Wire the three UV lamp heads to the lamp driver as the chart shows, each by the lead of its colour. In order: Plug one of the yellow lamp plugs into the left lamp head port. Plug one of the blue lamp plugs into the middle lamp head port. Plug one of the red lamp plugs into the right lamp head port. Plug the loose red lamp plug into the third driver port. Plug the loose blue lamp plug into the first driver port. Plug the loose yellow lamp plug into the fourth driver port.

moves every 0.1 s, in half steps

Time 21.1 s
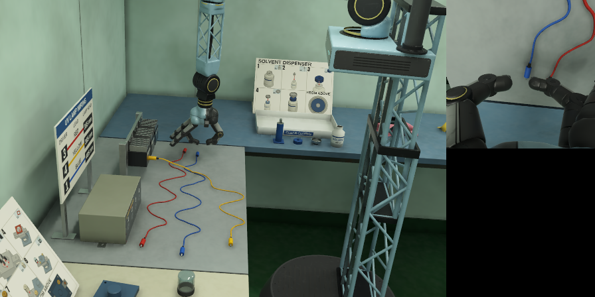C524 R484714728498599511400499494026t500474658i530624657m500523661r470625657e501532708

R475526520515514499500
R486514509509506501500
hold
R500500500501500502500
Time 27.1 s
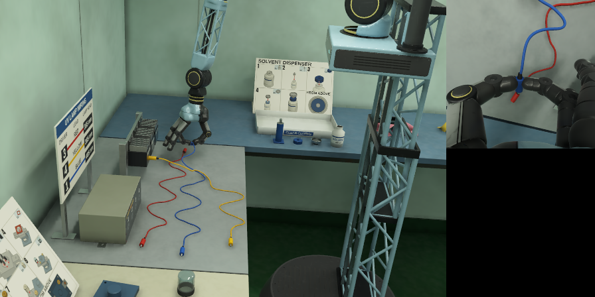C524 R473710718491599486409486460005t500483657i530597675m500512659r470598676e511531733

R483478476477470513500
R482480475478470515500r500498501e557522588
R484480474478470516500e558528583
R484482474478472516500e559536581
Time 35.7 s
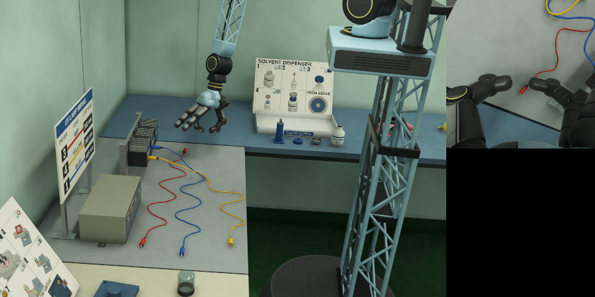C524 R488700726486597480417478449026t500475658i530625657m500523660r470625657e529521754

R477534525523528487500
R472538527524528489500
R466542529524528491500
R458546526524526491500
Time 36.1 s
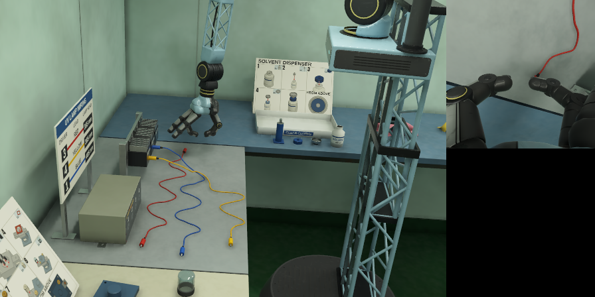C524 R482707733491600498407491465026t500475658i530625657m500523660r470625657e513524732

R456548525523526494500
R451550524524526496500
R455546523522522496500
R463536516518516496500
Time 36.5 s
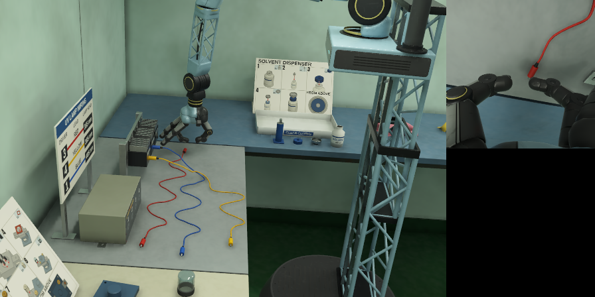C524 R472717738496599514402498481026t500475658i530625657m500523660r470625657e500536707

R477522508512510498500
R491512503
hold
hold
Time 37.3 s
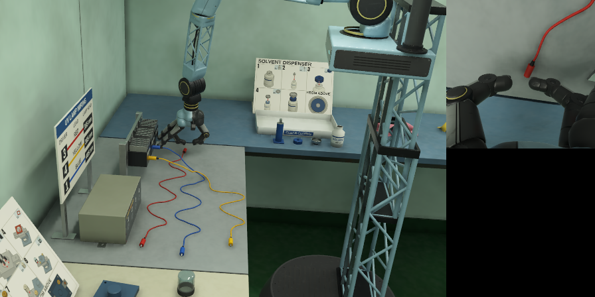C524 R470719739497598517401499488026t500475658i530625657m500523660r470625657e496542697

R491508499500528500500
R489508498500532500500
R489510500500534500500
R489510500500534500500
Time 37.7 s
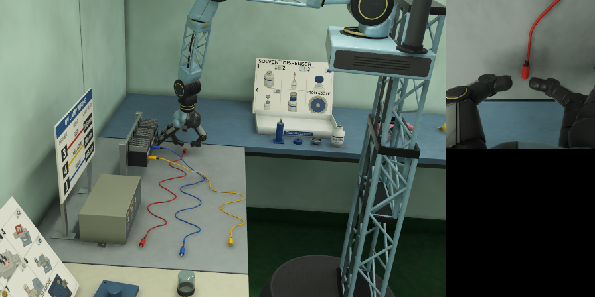C524 R468721739501599517401499512026t500475658i530625657m500523660r470625657e495547689

R489512500502532499500
R492514501502532499500
R491520499500530500500
R494526500500524500500t500502500m500498500
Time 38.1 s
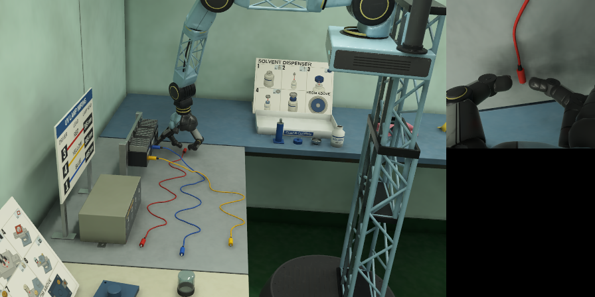C524 R466724739505599516406499535026t500475658i530625657m500523660r470625657e494554682

R496528501500512500500t500505500m500495500
R498528501
R500516500t500504500m500495500
R502506499t500503500m500495500
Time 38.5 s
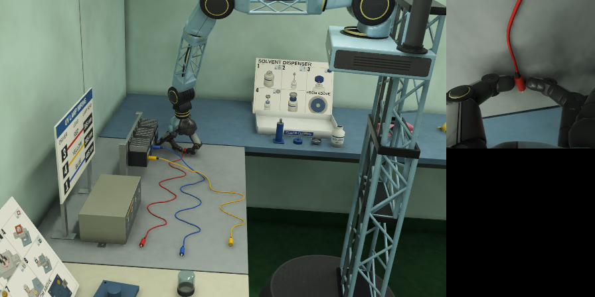C524 R466728739505599516407499538016t500479657i530625656m500518659r470625657e494559682

Rt500503500
Rm500496501
Rt500503501m500496501
Rt500504498i500496503m500491496r500497503
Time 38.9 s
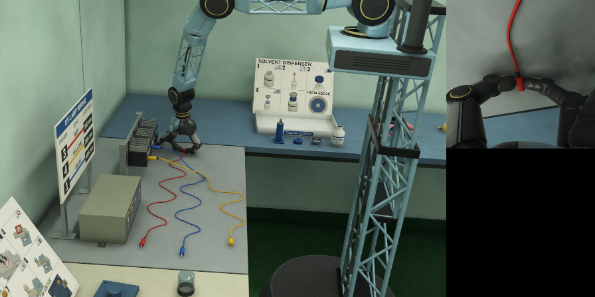C524 R465728739505599516407499538011t500481658i530625656m500515660r470625657e494559682

Rt500510493i500493506m500481488r500494505
Rt500516489i500493506m500474481r500493506
Rt500515491m500476483r500492506
Rt500516492i500493506m500474483r500492506
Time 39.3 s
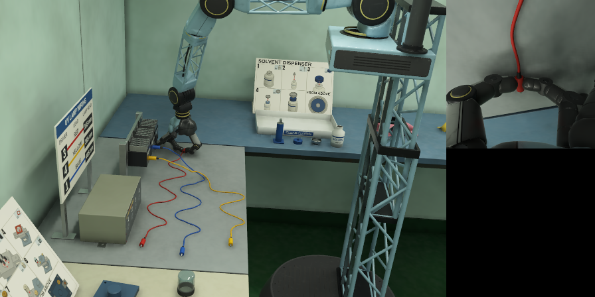C524 R465729739504599517407498537006t500483655i530624657m500512658r470617663e494559682

Ri500493506r500492506
Rr500492505
Ri500492506m500473482r500492505
Rr500492505
R506502498i500492506m500473481r500492505
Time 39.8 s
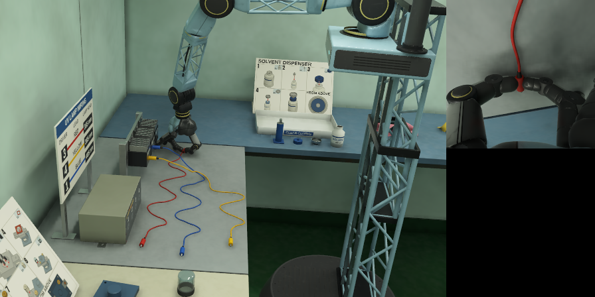C524 R465728739504598517407497537005t500484656i530622659m500512659r470610668e494558683

R510486498
R516466496497496497500r500492505
R517452494490488497500t500514493i500492506m500475483r500492505
R516448492483478500500t500511495i500492505m500479486r500492504
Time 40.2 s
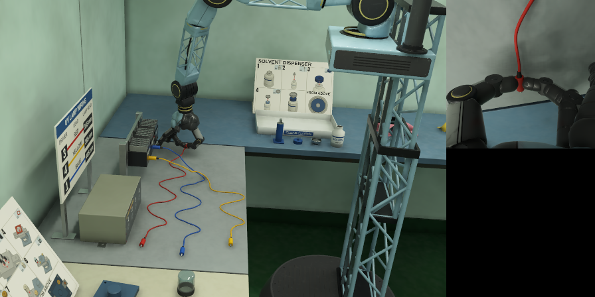C524 R468721738504599513405499532005t500484656i530614665m500512659r470601674e494551686

R516454490479470501500t500512494i500492505m500477484
R511462490478468504500t500514492i500492505m500474481r500497501
R508468487479468506500t500515491i500492505m500473480r500497501e529452598
R506470487479468508500t500516491i500493504m500472480
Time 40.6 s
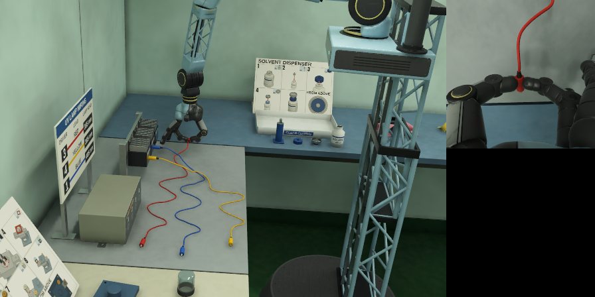C524 R470714735499600500400499509005t500484656i530604671m500512659r470595676e499537706

R506470487479468508500i500492504
R507472489479468508500i500493504
R503474490478468510500
R502478489479468512500i500495503
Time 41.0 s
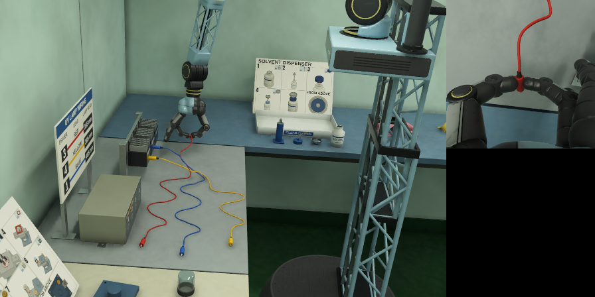C524 R471708732495599485401493486005t500484656i530597675m500512659r470594676e507531725

R501478491481468513500
R500480489481468513500
R498482488480470516500
R496484489480470516500
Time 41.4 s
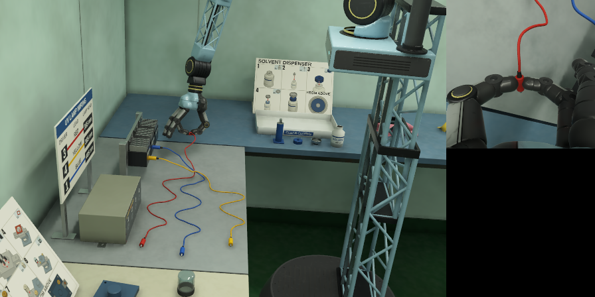C524 R471704730491595471408480465005t500484656i530594677m500512659r470594676e517530742

R497484491481470518500
R494486489483470519500
R494488489483472519500
R492490490482472521500
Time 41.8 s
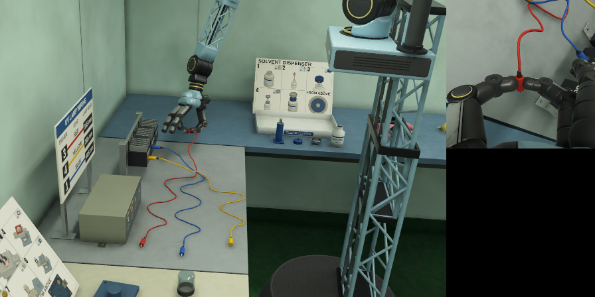C524 R470701727487590458421465449005t500484656i530594677m500512659r470594676e527534756

R490492491482472521500e546536556
R490492489485474523500e540536547
R487494488485474523500
R487496488485474524500
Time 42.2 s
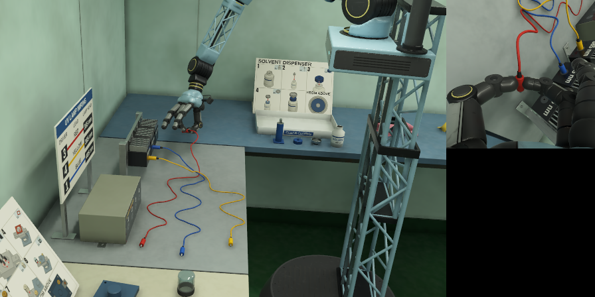C524 R468700724483582445440447440005t500484656i530594677m500512659r470594676e535541766

R486498490484474527500
R484498491484476527500
R481498490486478526500
R481500488487478528500
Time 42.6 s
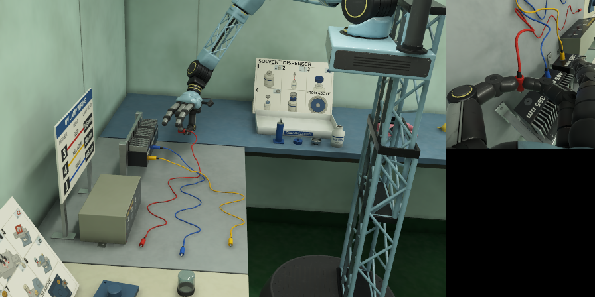C524 R464699722479572434463432437005t500484656i530594677m500512659r470594676e543553774

R477504489487478528500t500516492m500471479
R471510491487478528500
R461516493488478526500
R454522496489478521500
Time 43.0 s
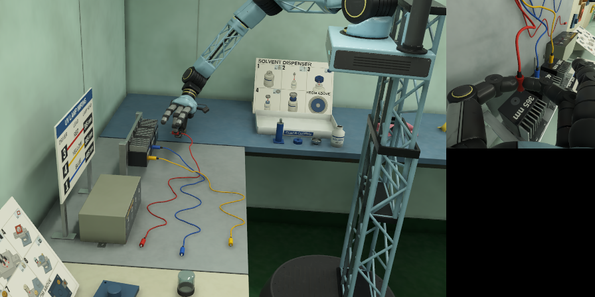C524 R457702720479562424488422439005t500484656i530594677m500512660r470594676e547568776

R457524499490482514500
R466520500495488508500
R483510500
Rt500513494i500499500m500475482r500499501
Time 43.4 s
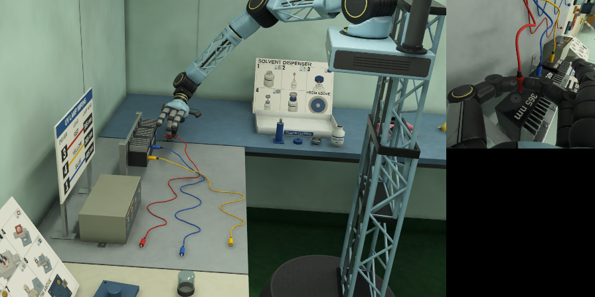C524 R451705720482558421497419441005t500484657i530594677m500512660r470594676e543580770

Rt500509496i500495502m500479486r500495502
Rt500506498m500484490
Ri500499501r500498500
R492504501497504497500i500502499r500502499
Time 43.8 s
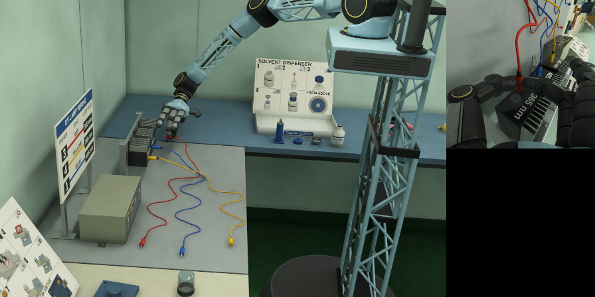C524 R451705720481558421497419441006t500483658i530591678m500512660r470590678e543579770

R484506504492508495500
R482510502491508493500
R479508501491508493500i500502499m500485490r500502499
R481504501494506496500
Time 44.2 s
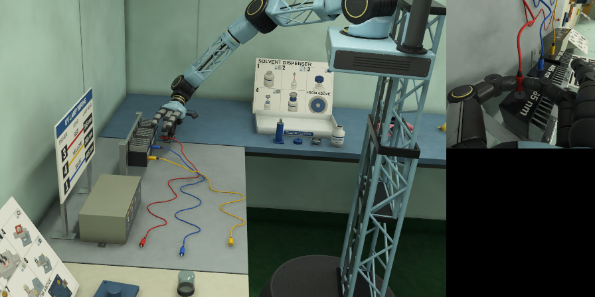C524 R447706720480554418489416447006t500483658i530593677m500512660r470593677e541585768

R484504502497504499500
R485502501
R487500500
R487498500t500509495m500483489r500501500
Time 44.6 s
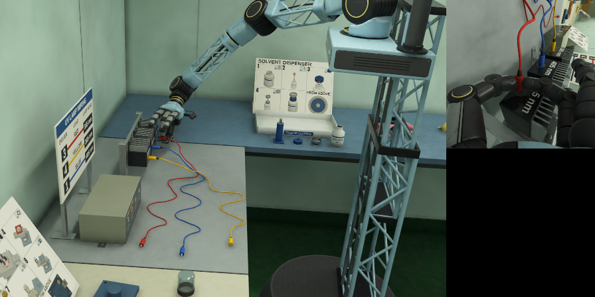C524 R445707720479553418488415448006t500483658i530594677m500512659r470594676e540587766

Rt500511494m500481487
Rt500513493m500478485
Rt500515491m500475482
Rt500517490m500473480
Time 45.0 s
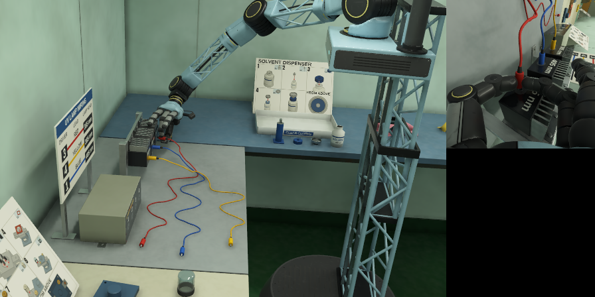C524 R444707720479553418488415448006t500483658i530594677m500512660r470595676e540588766

Rm500472479
hold
hold
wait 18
R496500499
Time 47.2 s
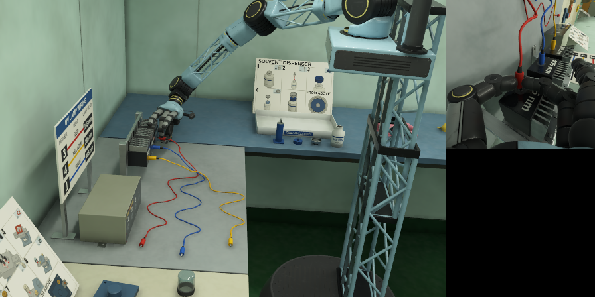C524 R444707720479553418488415448006t500483658i530594677m500512660r470595676e540588765

R489500500
R485500499
R485500499
R485500499
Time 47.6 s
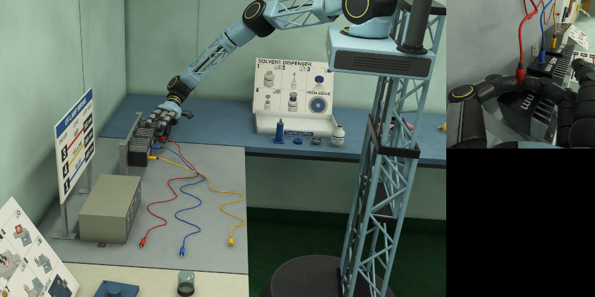C524 R442707720479553418489415448005t500484658i530594677m500512661r470595676e539588764

R484502502
R486502503
Rt500517489m500472480
hold
